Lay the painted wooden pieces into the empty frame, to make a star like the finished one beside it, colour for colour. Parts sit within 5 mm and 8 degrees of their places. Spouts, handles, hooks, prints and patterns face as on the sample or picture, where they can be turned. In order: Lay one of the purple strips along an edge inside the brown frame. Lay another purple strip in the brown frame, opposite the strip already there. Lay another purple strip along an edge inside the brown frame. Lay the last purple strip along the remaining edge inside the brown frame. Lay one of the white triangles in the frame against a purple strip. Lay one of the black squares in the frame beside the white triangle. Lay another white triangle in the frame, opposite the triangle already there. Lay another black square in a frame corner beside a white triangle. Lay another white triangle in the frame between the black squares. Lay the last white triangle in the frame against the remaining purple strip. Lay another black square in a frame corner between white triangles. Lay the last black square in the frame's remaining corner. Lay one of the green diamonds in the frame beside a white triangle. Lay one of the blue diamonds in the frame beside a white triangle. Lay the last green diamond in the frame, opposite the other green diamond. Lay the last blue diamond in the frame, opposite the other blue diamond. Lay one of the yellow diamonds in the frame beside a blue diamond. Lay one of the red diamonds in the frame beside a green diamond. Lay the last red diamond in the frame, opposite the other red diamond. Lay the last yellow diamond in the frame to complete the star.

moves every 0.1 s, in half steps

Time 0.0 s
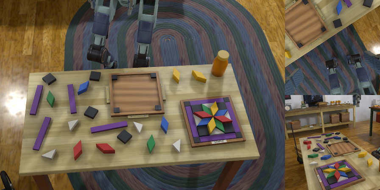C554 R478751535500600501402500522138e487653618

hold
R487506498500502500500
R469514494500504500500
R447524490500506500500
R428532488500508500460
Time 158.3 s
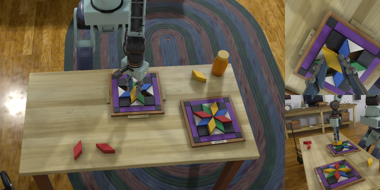C554 R502811481500600501421499561031e501671533

R490510493
R497502496498502499500
R500500500
hold
hold
hold
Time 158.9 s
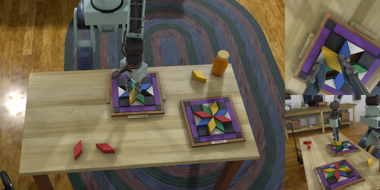C554 R501813480500600500423500564031e501671532

R500502500
R500506500501500503500
R500508500
R500508500
R500508500
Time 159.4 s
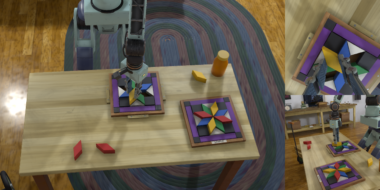C554 R501814481499600501423499564031e502672531

R501508503
R503508504
R501508503
R500510500
R500512500
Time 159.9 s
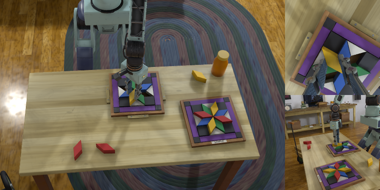C554 R501817481499600501423499564031e503674530

R500512500
R500510500
R500510500
R500510500
R500508500
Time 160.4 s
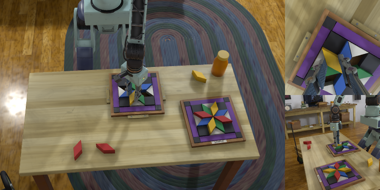C554 R501820481499600501423499564031e503675528

hold
R500500500
hold
hold
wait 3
R500500500500500500510
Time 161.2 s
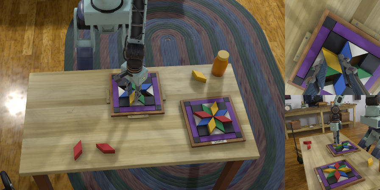C554 R501820481499600501423499564031e503675528

R501500498500500500508
hold
R500500500
R500494500
R498484499
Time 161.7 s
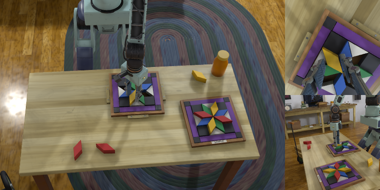C554 R501819481499600501423499564039e503675528

R488478488500498500500
R473482469
R456490448500498500506
R443494435
R434496424500498500500
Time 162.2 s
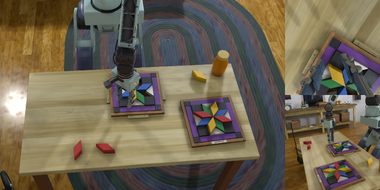C554 R491815469499600501422499563045e498676524

R433498421
R433500421498498499500
R434500424498496499500
R433500423
R433500421500498500500
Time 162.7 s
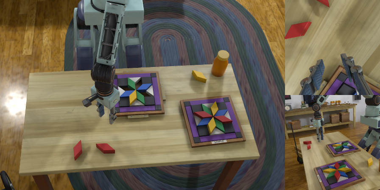C554 R475815450500600501421499561045e488685512

R432500421
R434502424497498501500
R434502424497496501500
R433502421
R437504428498498499500
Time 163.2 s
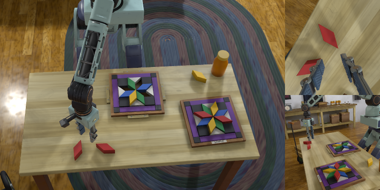C554 R455815427500600502419499559045e477699500

R447506439
R464508456497498501500
R476508471
R487508485
hold
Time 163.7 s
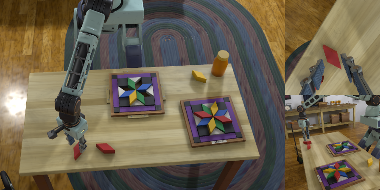C554 R447817418500600501419499558045e469711495

hold
hold
R501500498
hold
R500500500
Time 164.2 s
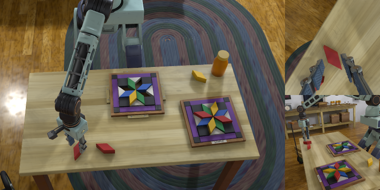C554 R447818418500600500419499558045e469712495

R499506502
R500514500
R500522500
R500520500
R500512500
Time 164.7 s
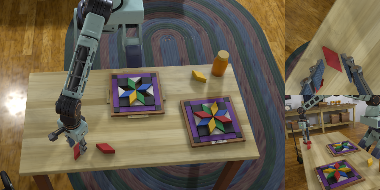C554 R447822418500600501419499558045e469714494

R500506500
R500504500
R500502500501500498482
hold
hold
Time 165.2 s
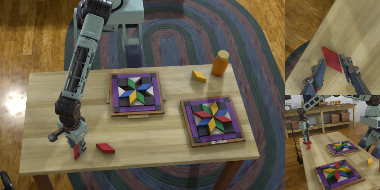C554 R447822418500600501419500558033e469714494

hold
hold
hold
R500498500500500500494
R500490500
R500478500499496502500
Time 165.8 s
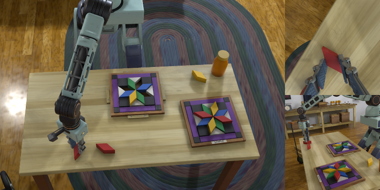C554 R447821418500600501418500558031e469714494

R505464509499484502500
R514452522500470500500
R528454542501464498500
R539464563502464501500
R545476573502462501500
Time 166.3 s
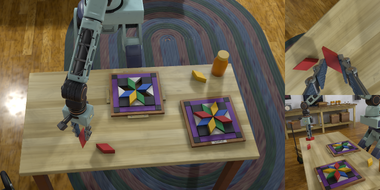C554 R453811426500600500407500536031e472698501

R548484576502462501500
R547492578503464499500
R547496578503462499500e522448542
R549498579503462499500
R549500579502462501500
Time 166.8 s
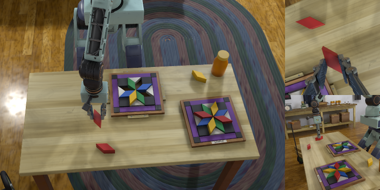C554 R467809450500600500400500497031e478681513

R547500578502464501500
R549500579501464498500
R549500579501462498500
R548500576502462501500
R549500579502462501500
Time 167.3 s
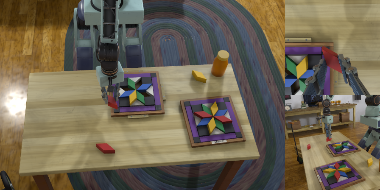C554 R478809469500600500406500466031e481671525

R547500578503464499500
R547502578501464498500
R545502573500464500500
R539504566502464501500
R534506554503464499500
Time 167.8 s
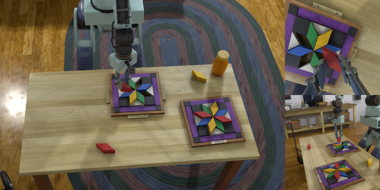C554 R492809490499600501426500433031e483664534

R523508535503470499500
R514508522500476500500
R506506510500486500500
hold
R500500500
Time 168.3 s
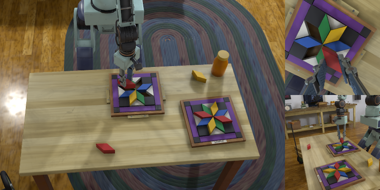C554 R494811494500600501436500423031e484664535

hold
hold
R500504500
R500508500
R500510500
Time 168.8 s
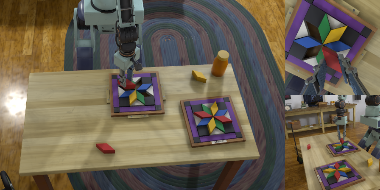C554 R494812495500600501436500423031e484664535

R499512502
R499512502
R500510500
R501510498
R504510497
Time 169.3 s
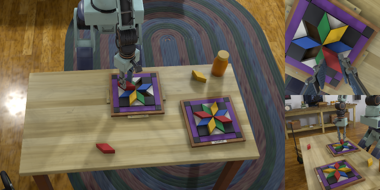C554 R494815495500600501436500423031e485666532

R503510499
R502508501
R500510500
R500512500
R500512500
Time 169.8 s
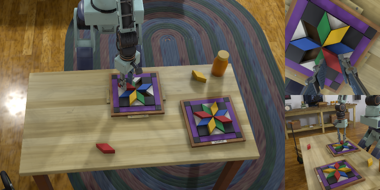C554 R495818494500600501436500423031e485668530

R500510500
R500510500
R500510500
R500506500
R500502500
hold
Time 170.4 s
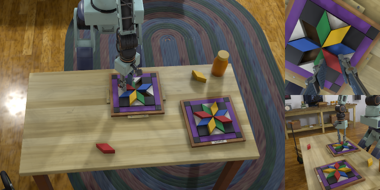C554 R495820494500600501436500423031e486669528

hold
R500502500500500500510
R500502500500500500508
hold
hold
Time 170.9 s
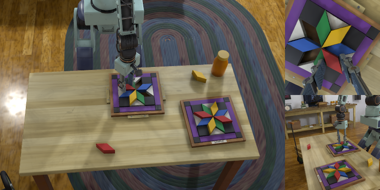C554 R495820494500600501436500423039e486669528

R500494500
R498484499
R497478488
R490480462
R483486434500500500506
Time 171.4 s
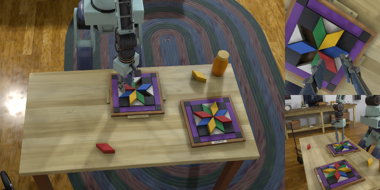C554 R494816491500600501436500423039e484668529

R477492414500502500500
R473494398
R471498395
R472500398
R471500393500502500500
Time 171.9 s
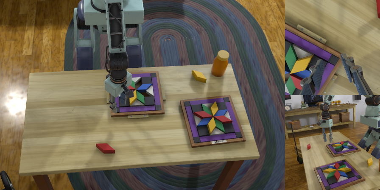C554 R486815462500600502435501424045e479676518

R472500396
R471500393497502501500
R471500393
R472500396498502499500
R474502401498502499500
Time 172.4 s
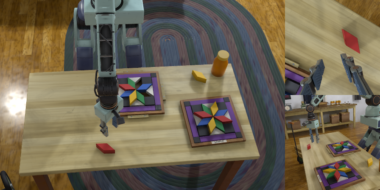C554 R479815436500600502434501425045e475692505

R477506414
R484508432497502501500
R489508455
R494508475
hold
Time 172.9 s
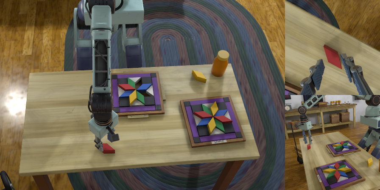C554 R475818420500600502433501426045e473706497

hold
hold
R500510500
R499520497
R499524497
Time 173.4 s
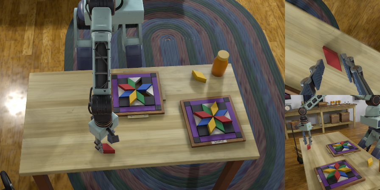C554 R475820420500600501433501426045e473707496

R500518500498500499500
R500510500
hold
hold
R502500501500500500482
hold
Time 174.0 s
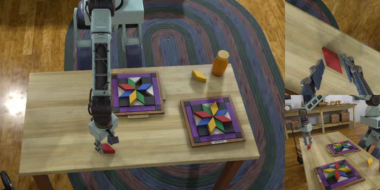C554 R475822420500600501433500426045e473708496

hold
hold
hold
hold
hold
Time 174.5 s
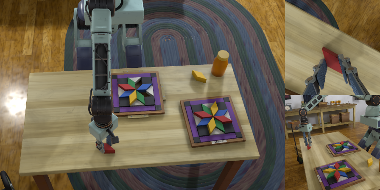C554 R475822420500600501433500426031e473708496

hold
R500498500
R500488500500500500494
R502476501
R507462512
R516452527e516450523
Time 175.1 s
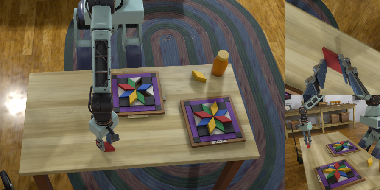C554 R475818421500600500433500426031e473704498

R531452550
R543464572502498501500
R552478585
R551488587502498501500
R551496587
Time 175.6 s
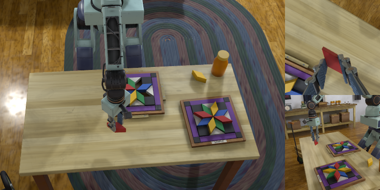C554 R487809440500600500434500425031e480686510

R551498587
R553500588
R553500588503498499500
R555500589
R553500588
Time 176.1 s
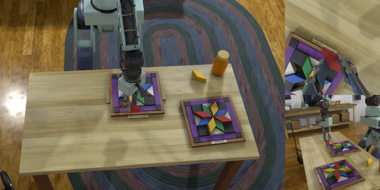C554 R499809461500600500435500424031e486675521

R553502588500498500500
R551502584
R543504572
R536506559
R525508541503498499500
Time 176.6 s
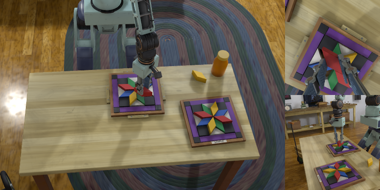C554 R512810483499600500436500424031e493668532

R515508525
hold
R503502504
hold
hold
hold
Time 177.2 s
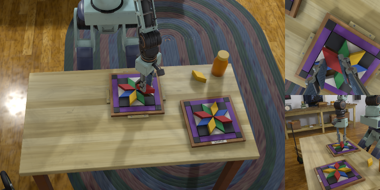C554 R515811488500600501436501423031e494668532

R501504498
R502508496
R501510498
R500512500
R500512500
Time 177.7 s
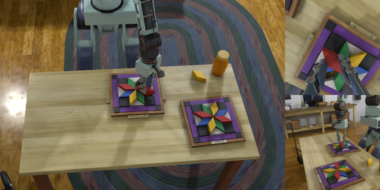C554 R516814487500600501436501423031e495670531

R500510500
R499508502
R496510503
R497510501
R498510499
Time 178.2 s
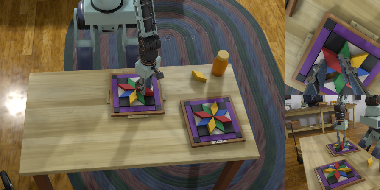C554 R515816488500600501436501423031e495671529

R500510500
R500510500
R500510500
R500512500
R500512500
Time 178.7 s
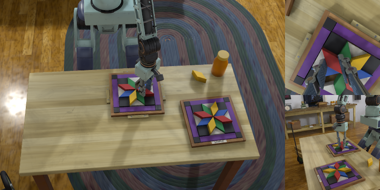C554 R515819488500600501436500423031e496673527

R500510500
R500506500
hold
hold
R500500500
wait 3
R500500500500500500510
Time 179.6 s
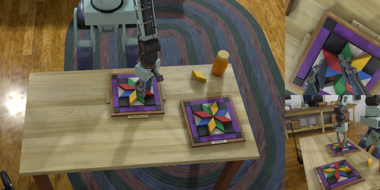C554 R515820488500600501436500423031e496674526

R500500500500500500508
hold
hold
R500498500
R500490500
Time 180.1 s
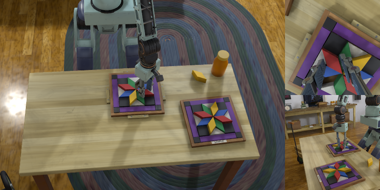C554 R515820488500600501436500423039e496673526

R505482503500498500500
R527480513500494500500
R551484522500490500506
R574490531500488500500
R586494537500488500500
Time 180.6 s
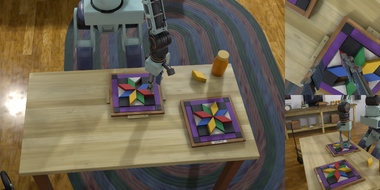C554 R527816493500600501442500419045e500671531

R589496541500488500500
R592498540500488500500
R590500539500488500500
R592500540500486500500
R589500541500486500500
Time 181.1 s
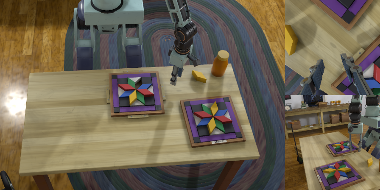C554 R552815503499600500452500412045e512674537

R589500541501488498500
R589502541501488498500
R588502538501488498500
R577504535500488500500
R561506525498488499500
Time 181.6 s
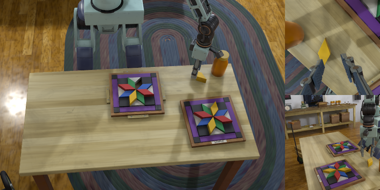C554 R572816512499600501461500408045e524679542

R539508516498490499500
R524508509501492498500
hold
hold
R500500500
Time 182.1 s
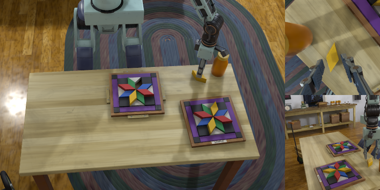C554 R578817515499600500467500406045e527682542

hold
R500504500
R500512500
R500520500
R501522498
R498516499
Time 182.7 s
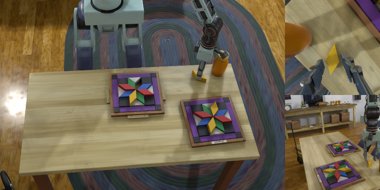C554 R578821515499600501467500406045e528684541

R500510500
hold
R500502500
R500500500500500500482
hold
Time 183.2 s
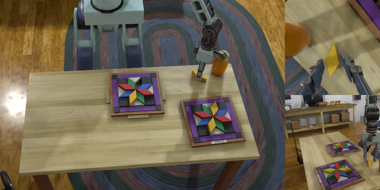C554 R578822515499600500467500406045e529685541

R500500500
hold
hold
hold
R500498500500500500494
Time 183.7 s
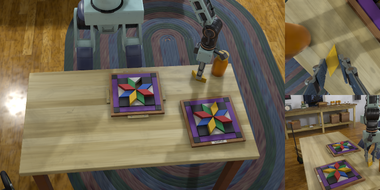C554 R578822515499600501467500406031e529685541

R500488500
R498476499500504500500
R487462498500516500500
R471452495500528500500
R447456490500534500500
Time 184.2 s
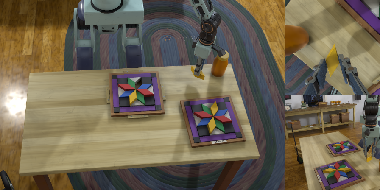C554 R574813514500600500454500411031e525679544

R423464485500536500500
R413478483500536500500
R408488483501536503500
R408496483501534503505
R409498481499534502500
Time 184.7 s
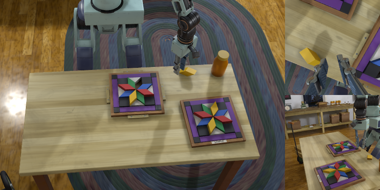C554 R550809510500600500427500432027e512669545

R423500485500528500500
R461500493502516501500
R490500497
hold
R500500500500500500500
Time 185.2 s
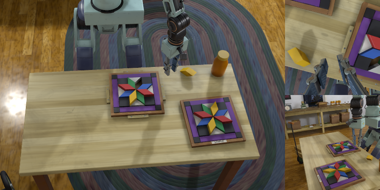C554 R542809508500600501420500440027e508667545

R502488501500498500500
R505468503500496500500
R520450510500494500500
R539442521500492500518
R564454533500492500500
